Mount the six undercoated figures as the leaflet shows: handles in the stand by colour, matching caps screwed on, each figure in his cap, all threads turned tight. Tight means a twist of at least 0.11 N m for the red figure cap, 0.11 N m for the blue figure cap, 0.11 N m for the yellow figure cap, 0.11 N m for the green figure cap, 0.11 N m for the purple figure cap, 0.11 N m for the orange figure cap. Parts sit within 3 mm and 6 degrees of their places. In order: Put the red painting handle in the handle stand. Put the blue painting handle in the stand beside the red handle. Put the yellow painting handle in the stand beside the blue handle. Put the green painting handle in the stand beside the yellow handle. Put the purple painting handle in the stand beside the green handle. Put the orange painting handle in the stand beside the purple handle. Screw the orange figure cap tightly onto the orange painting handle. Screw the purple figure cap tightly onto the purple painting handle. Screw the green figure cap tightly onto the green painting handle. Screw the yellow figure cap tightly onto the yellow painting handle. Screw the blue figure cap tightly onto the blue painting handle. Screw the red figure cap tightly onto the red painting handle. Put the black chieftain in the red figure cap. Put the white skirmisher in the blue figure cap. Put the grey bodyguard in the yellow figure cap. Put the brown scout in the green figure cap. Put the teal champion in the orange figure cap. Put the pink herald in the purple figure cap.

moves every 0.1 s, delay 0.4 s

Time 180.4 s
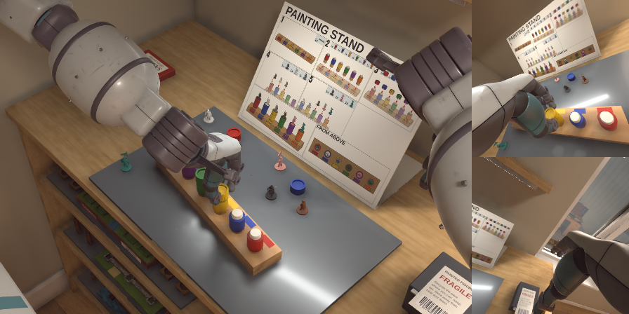C544 R578649405509599508582488556119t521486652i530630654m506630655e564602269 L491724456498600500445499416022t522464653i534422654m508420653e388625493

L500507502498538500500e518462500
L499507502498531500500e529460498
L500507502498523500500e534463497
L500507502499515501500e533469496
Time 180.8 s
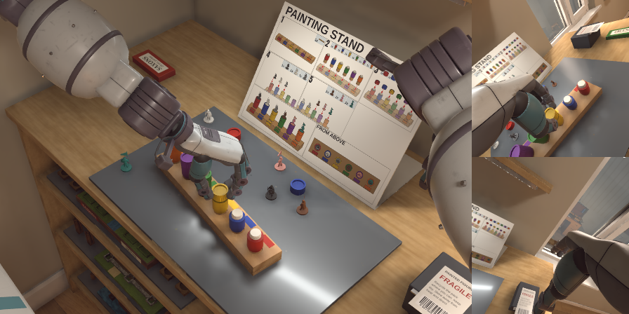C544 R578649405509599508582488556119t521486652i530630654m506630655e564602269 L490724456499600501402499480022t522463653i534422654m508420653e374613494

L500507502500511501500e526480496
L500506502500510501500e515492498
L500507502500510501500e505504500
L500507501500510501500e492520503
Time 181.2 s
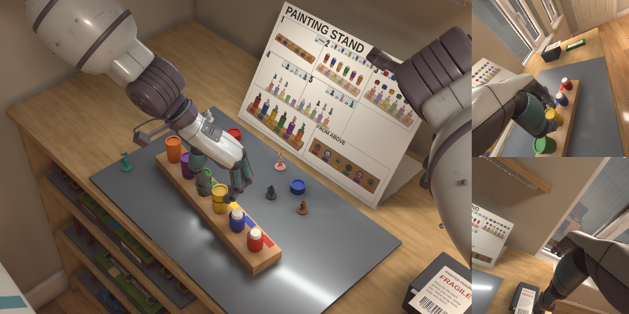C544 R579649405509599508582488556119t521486652i530630654m506630655e564602269 L490724456500600500403500525022t522463653i534422654m508420653e383597493

L500507501500512501500e480536505
L499508501499518501500e476547505
L498507502499524500500
L499507502499531500500
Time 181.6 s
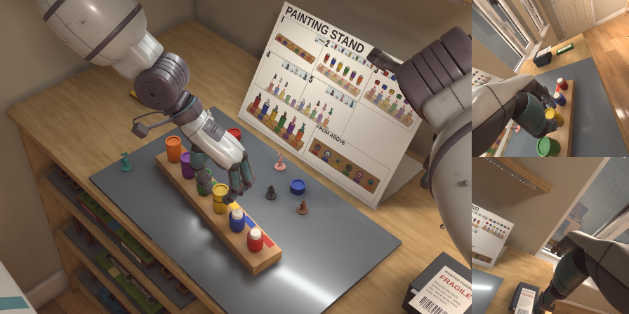C544 R579650405509599508582488556119t521486652i530630654m506630655e564602269 L491724456500600500408500539022t522464653i534422654m508420653e388592492

L500507501499537500500e510535500
L501507500500546500500e528527499
L501507500500554500500e544521497
L501507500500560501500e556516494
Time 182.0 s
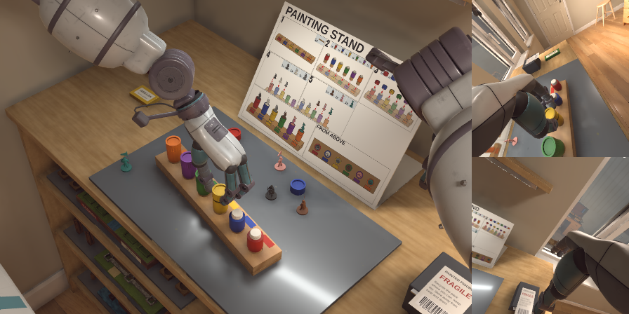C544 R578649405509599508582488556119t521486652i530630654m506630655e564602269 L491724456499600500420499559022t522464653i534422654m508420653e380607494

L501507500500561502500e563510491
L501508500500561502500e565505488
L501507500501561502500e562501486
L501507499501556502500e553499485
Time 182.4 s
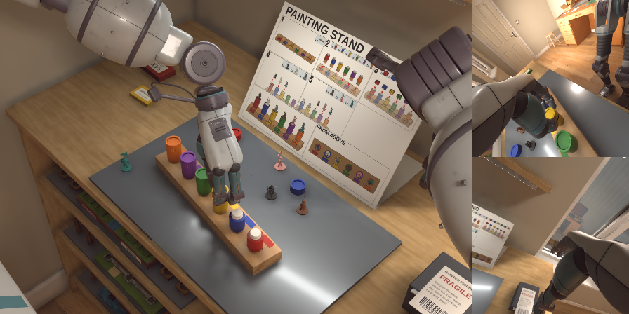C544 R579649405509599508582488556119t521486652i530630654m506630655e564602269 L491725456501600500469500595022t522464653i534422654m508420653e388618493

L501507499501547502500e542498487
L500507500501535502500e530498490
L500507500501524501500e520499493
L500507500501513501500
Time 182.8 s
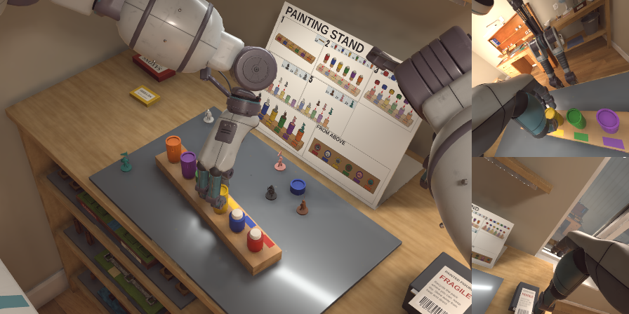C544 R579649405509599508582488556119t521486652i530630654m506630655e564602269 L491725457501600499550500586022t522463653i534422654m508420653e411619489

hold
hold
hold
hold
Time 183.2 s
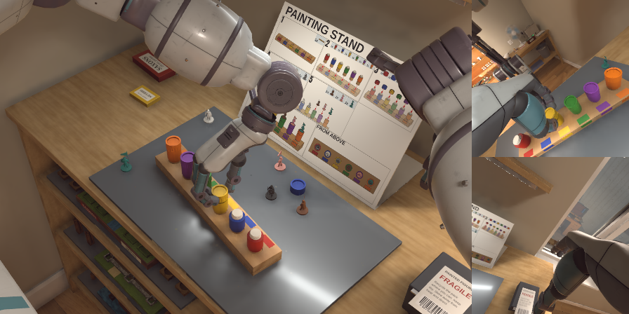C544 R579649405509599508582488556119t521486652i530630654m506630655e564602269 L491725456500600499587500550022t522463653i534422654m508420653e422617486

L500504500t501481494i498509497m500508497
L500501500t500495499i500502500m500502500
L499501500t500501500i500499500m500499500
hold
Li500499500
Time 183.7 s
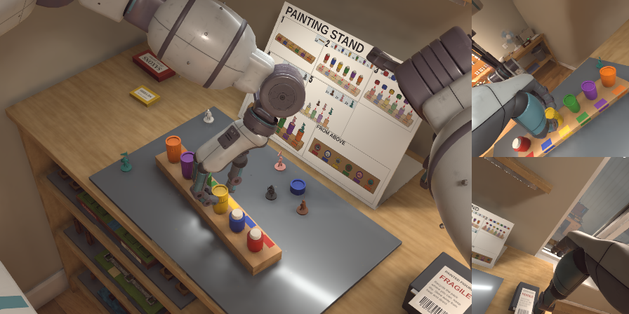C544 R579649405509599508582488556119t521486652i530630654m506630655e564602269 L491725456499600500589500546022t522464653i534422654m508420653e424617485

L500501499500498500500t500500499m500499500
L500498500500489500500t500503500i500496500m500496500
L500494500500477500500t500505500i499494500m500494501e484500506
L499493501499462500500i499494500m501494501e472500509
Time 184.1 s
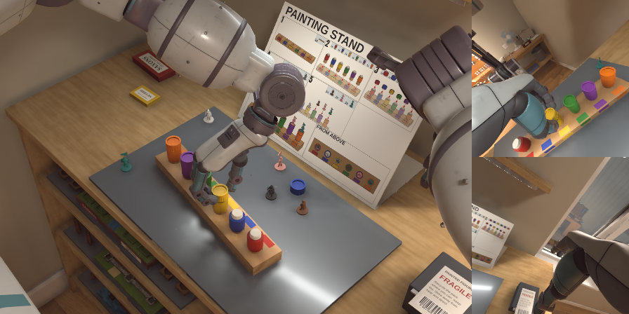C544 R579649405509599508582488556119t521486652i530630654m506630655e564602269 L491724457499600500589501546026t522466653i535420654m508419653e423617485

L499494501499451499500i499497500m501498501e460502512
L499497501499444499500t500501500e450503513
L498500500499441499500m500501500
L499500500499440499500m500501500e440500511
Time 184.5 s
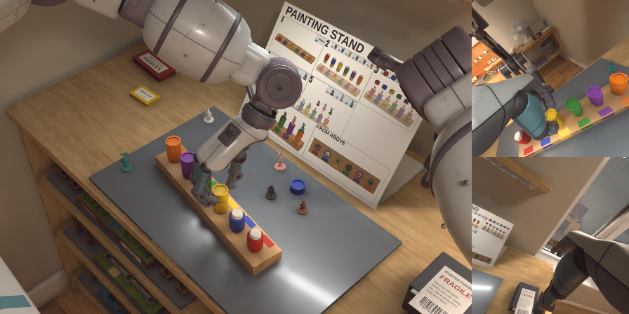C544 R579649405509599508582488556119t521486652i530630654m506630655e564602269 L491723456499600501577500564035t522469653i534415655m508414654e421617486

L499500500499440499500
L499499500499444499500e446489505
L499500500499448498500
L500499500500455498500e468479501
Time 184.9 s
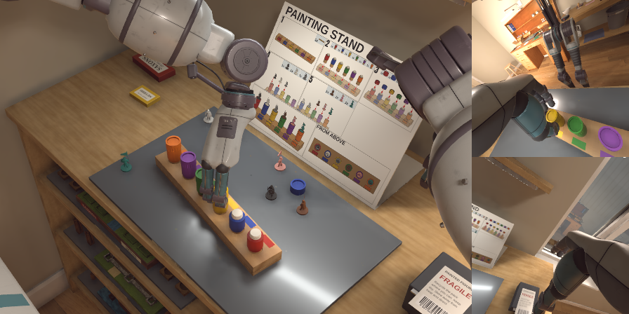C544 R579649405509599508582488556119t521486652i530630654m506630655e564602269 L491722456499600501509499600038t522471653i533413654m509413654e403618491

L499500499500462498500
L500499499500469498500
L500500499500474499500e496478499
L500500499500479499500
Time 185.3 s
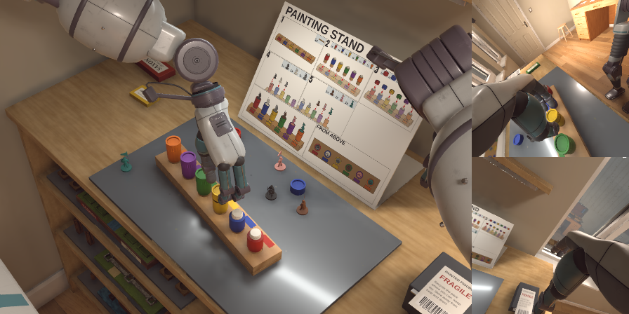C544 R579649405509599509582488556119t521486652i530630654m506630655e564602269 L491722457498600500438499578037t522471653i533413654m509413654e383613494

L499500499500482499500e497492500
L499500499500482499500e485511501
L499501499500480500500e474532501
L500499501500477500500
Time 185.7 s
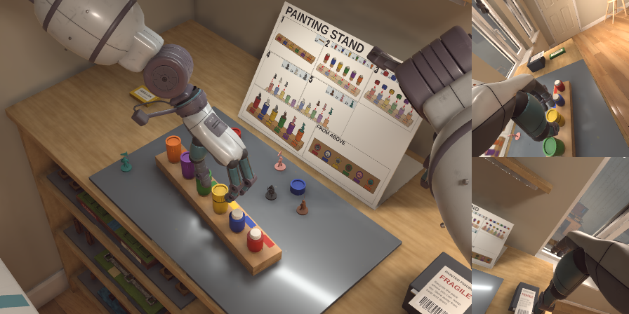C544 R579649405509599508582488556119t521486652i530630654m506630655e564602269 L491722457499600500411499546037t522471653i533413654m509413654e379604494

L500500501501473500500
L500501500501469500500
L501500500501463499500
L501499500501458499500e502529497
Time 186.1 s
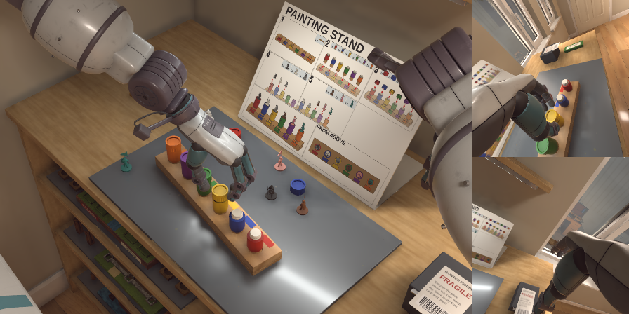C544 R579649405509599509582488556119t521486652i530630654m506630655e564602269 L491722456499600499402499521037t522471653i533413654m509413654e374607494

L500500500501452499500
L501500499502446500500e536526499
L500503498501442501500
L502501499502441501500e559529495
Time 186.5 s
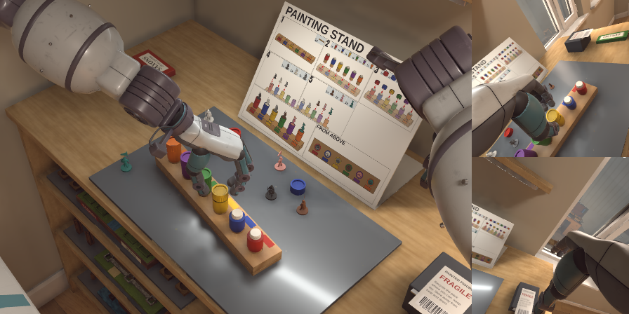C544 R579649405509599508582488556119t521486652i530630654m506630655e564602269 L491722456499600499403498475037t522471653i533413654m509413654e367621493

L502501499502442502500e563522493
L501502499501443502500e562521490
L500503498501449503500
L499504499501457503500e539524487
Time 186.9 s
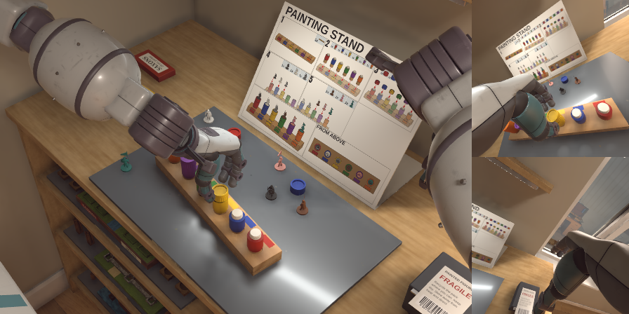C544 R579649405509599508582488556119t521486652i530630654m506630655e564602269 L491722456501600498447498415037t522471653i533413654m509413654e378632492

L500504499501468503500e529513490
L500503499501478502500e523499494
L499502499500488502500
hold
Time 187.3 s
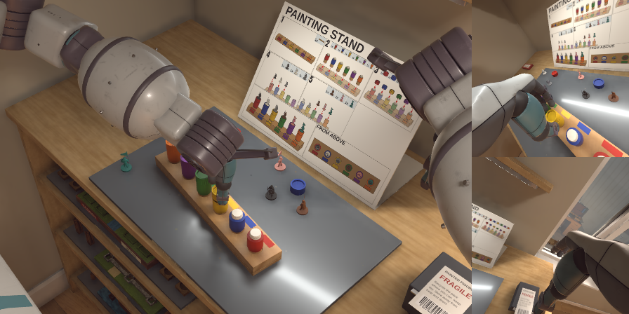C544 R579649405509599508582488556119t521486652i530630654m506630655e564602269 L491722456501600499519499402037t522471653i533413654m509413654e399641488

hold
hold
hold
Lt499499500i500502500m500502500
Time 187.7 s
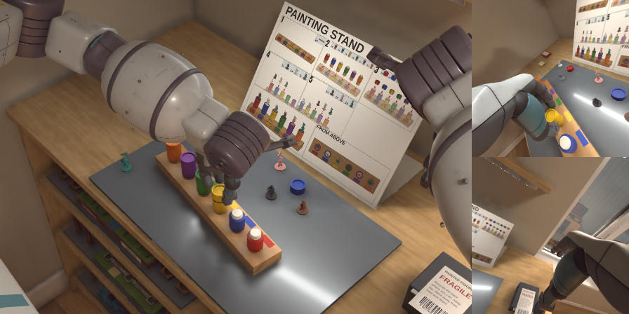C544 R579649405509599508582488556119t521486652i530630654m506630655e564602269 L491723456500600500546500411037t522471653i533413654m509413654e407643486

Lt499495500i500505500m500506500
Lt500492500i500509500m500509500
Lt500490500i500507500m500505500
Lt500502500i500502500m501500500
Lt501493498i499503499m500503498
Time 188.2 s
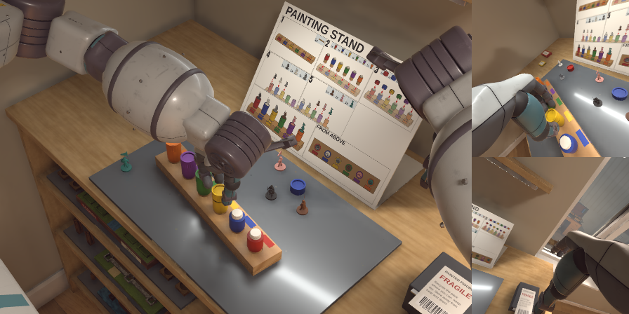C544 R579649405509599508582488556119t521486652i530630654m506630655e564602269 L491723456500600500545500411036t521470653i533414654m509415654e408644486

Lt502482495i499508497m499509496
Lt503475492i499511496m499512495
L500501500500503500500t502481495i499509498m500509497
L500504499500513500500t502481495i498510498m500510497e496492504
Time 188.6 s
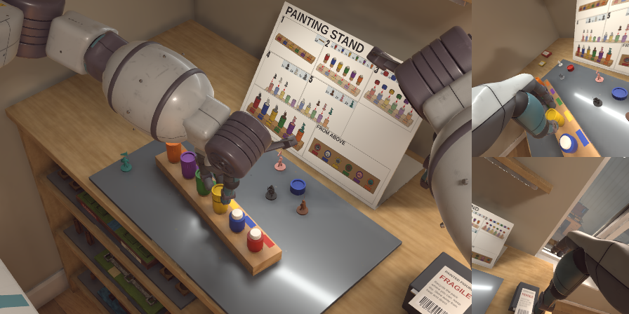C544 R579649405509599508582488556119t521486652i530630654m506630655e564602269 L491723456500600500545500411028t521467653i534419655m509419655e408644486

L500506500500526500500i498510497m500511496e488485507
L499506500500542500500t502477493i498512496m499512496e475478511
L499506500499553500500t502474492i498513496m499513496e461474513
L498506501499559500500t502472491i498513496m499514495e449473513
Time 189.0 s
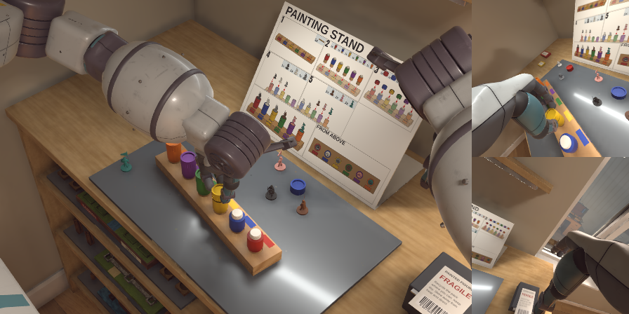C544 R579649405509599508582488556119t521486652i530630654m506630655e564602269 L491723456499600500543500409023t522464653i534420654m509421654e407644486

L498506501499561499500m500513495e443474511
L498506501499561499500e441475508
L498506500498559499500e446476504
L498505501498555499500e458476501
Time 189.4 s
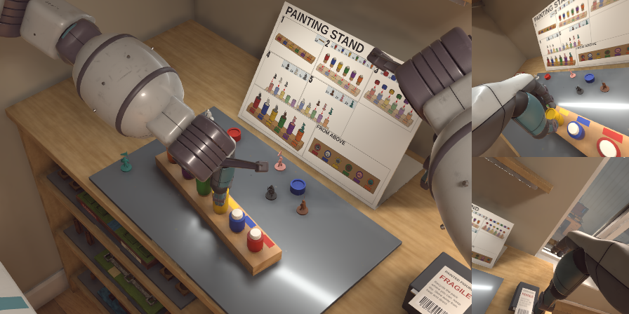C544 R579649405509599508582488556119t521486652i530630654m506630655e564602269 L491724456498600500484500401023t522464653i534421654m508422654e399635490

L498506501498552499500e472474501
L499506501498546499500e489471501
L499506501498540499500e506465501
L499506501498534500500e519462501
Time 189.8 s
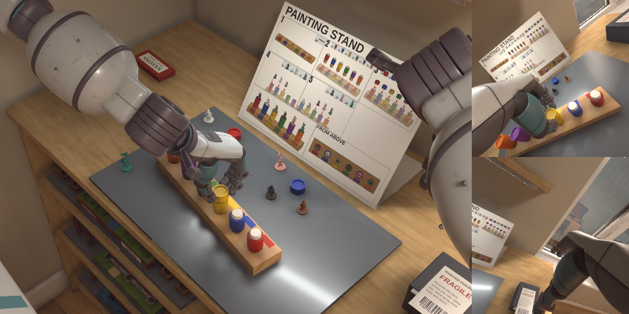C544 R579649405509599508582488556119t521486652i530630654m506630655e564602269 L491724456498600501416499446023t522465653i534421654m509422654e379624493

L499506501498528501500e527463500
L500506501498522501500e532465498
L500506502499516500500e533468496
L500506502499512500500e531472495
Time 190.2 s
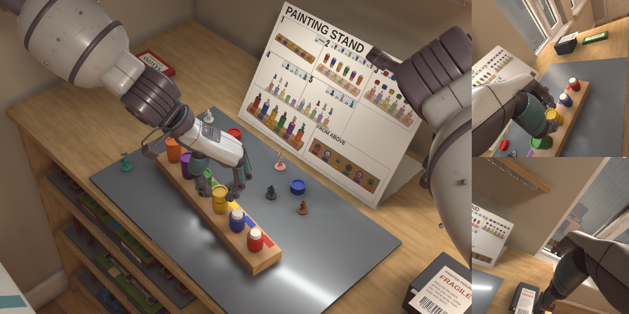C544 R579649405509599508582488556119t521486652i530630654m506630655e564602269 L490724456500600501400500504023t522465653i534421654m509422654e374611494

L499506501500511501500e520487497
L500506501500511501500e503508501
L499506500499512501500e485529504
L499506501499516501500e476544505
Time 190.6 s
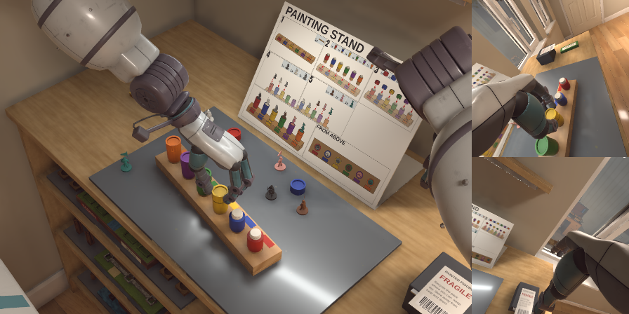C544 R579649405509599508582488556119t521486652i530630654m506630655e564602269 L491724456500600500405500533023t522465653i534421654m509422654e384597493

L499506501499521500500e479547504
L499506501499529500500e491544502
L499506500500536500500e506537500
L500506501500544501500e522530498
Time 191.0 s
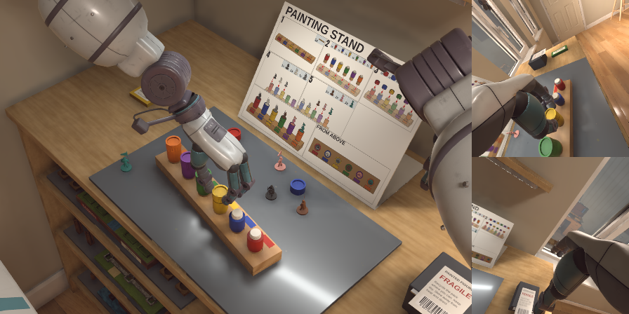C544 R579649405509599508582488556119t521486652i530630654m506630655e564602269 L491724456499600500412499547023t522465653i534421654m509422654e385597493

L500507500499552501500e540524497
L501507500499559501500e553518495
L501507500500561501500e561512492
L501506500500561502500e563506489
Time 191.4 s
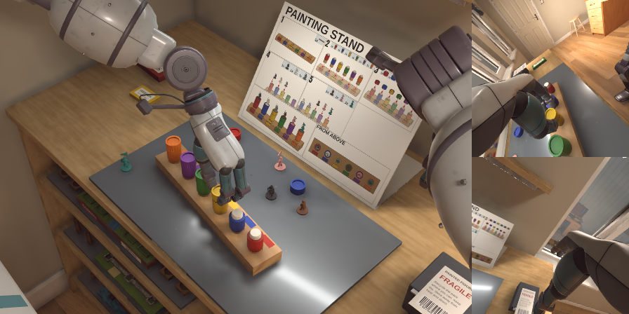C544 R579649405509599509582488556119t521486652i530630654m506630655e564602269 L491724456500600501440500580023t522465653i534421654m509422654e381612494

L501506500501561502500e562501486
L500506500501557502500e555499485
L500506500501549502500e544497487
L500506500501538502500e533497489
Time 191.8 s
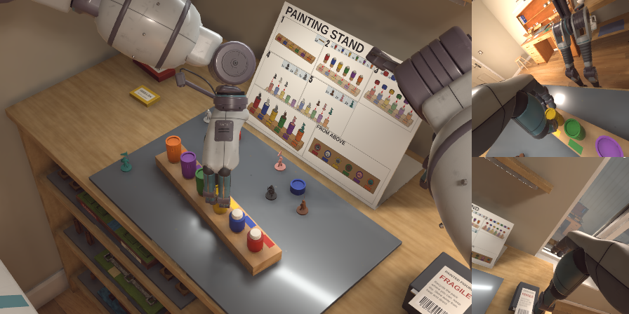C544 R579649405509599508582488556119t521486652i530630654m506630655e564602269 L491725456502600499516500599023t522465653i534421654m509422654e398619492

L500506500501526502500e523498492
L500506501501516501500
hold
hold
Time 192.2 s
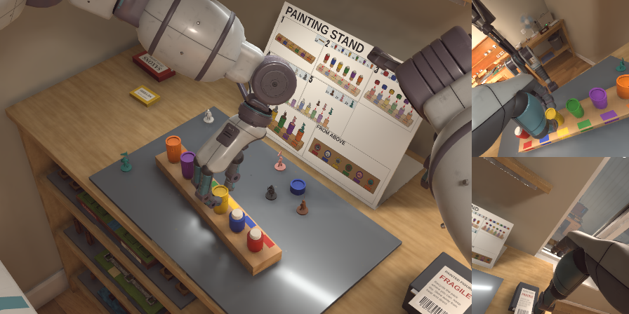C544 R579649405509599508582488556119t521486652i530630654m506630655e564602269 L491725456501600499578500562023t522465653i534421654m509422654e418618487

hold
L500503501t501484496i499507498m500507498
L500501501t500499500i500501500m500501500
L500501500t500501500i500499500m500499500
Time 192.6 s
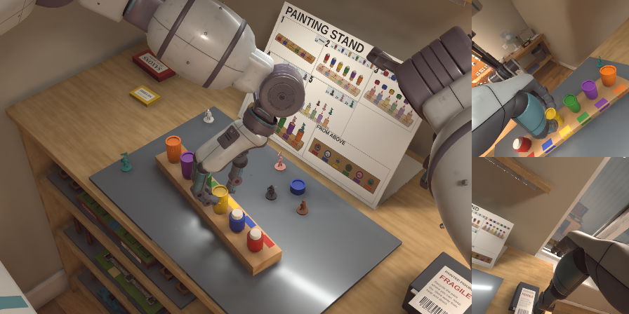C544 R579649405509599508582488556119t521486652i530630654m506630655e564602269 L491725456500600499589501546023t522465653i534421654m509422654e423617485

L500501500
Lt500500499i500499500m500499500
L500501500500498500500i500499500
L500498500500489500500t500504500i500495500m500496500
L500494501500477500500t500505501i499494500m500493500e485500506
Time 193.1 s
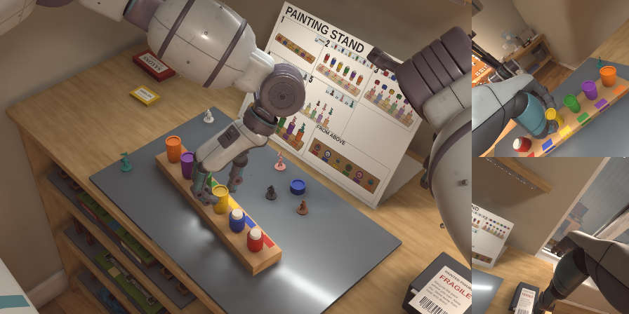C544 R579649405509599508582488556119t521486652i530630654m506630655e564602269 L491724456499600499589501546026t521467653i534421654m509421654e424617485

L499493501500462500500t500504501e473500509
L499494501500451500500t500501500m500497500e461502512
L498497501500444500500e450503513
L498500500499441499500t500499500e443502513
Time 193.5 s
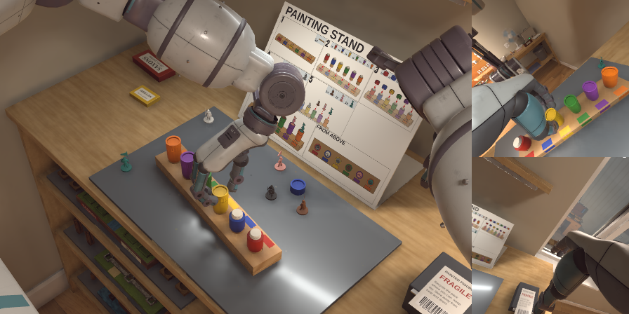C544 R579649405509599508582488556119t521486652i530630654m506630655e564602269 L491724456499600500586501551029t521468652i534418654m509418654e422617486

L499500500499440499500
L499499500499440498500e439495508
L499500500499443498500
L499499500500448498500e455484503
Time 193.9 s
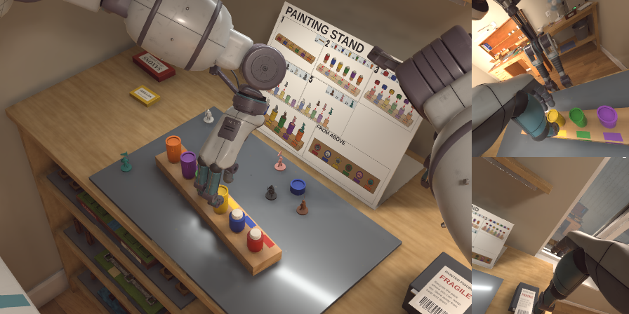C544 R579649405509599508582488556119t521486652i530630654m506630655e564602269 L491722456499600501540500592038t521471653i533413654m509413654e409617490

L499500499499455498500
L500500499500462498500e482473500
L500500499500469498500e491474499
L500499499500474499500e498477499
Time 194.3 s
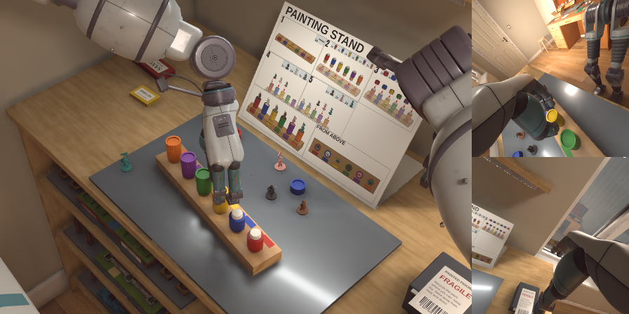C544 R579649405509599509582488556119t521486652i530630654m506630655e564602269 L491722457498600501460498592037t521471653i533413654m509413654e387615493

L499501499500478499500e500482499
L499500500500482499500e498490500
L500498499500482499500e486509500
L499502498500480500500e475531501
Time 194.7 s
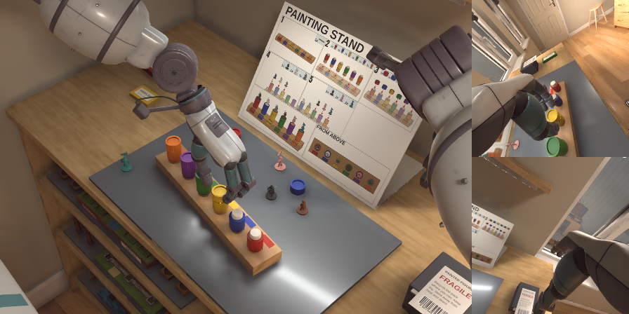C544 R579649405509599509582488556119t521486652i530630654m506630655e564602269 L491722457499600500418499557037t521471653i533413654m509413654e379605494

L500500500500477500500
L499500501501473500500
L500500500501469500500
L501500500501464499500
